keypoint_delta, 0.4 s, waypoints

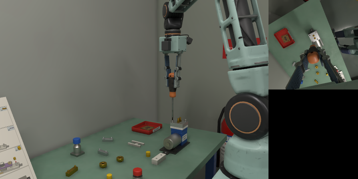R 154 130 970, 0 100 1, 67 0 -74, 30. Base. Camera 402, 0 16 99, 100 2 0

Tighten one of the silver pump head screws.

R496504501537500504465500496 B500500500
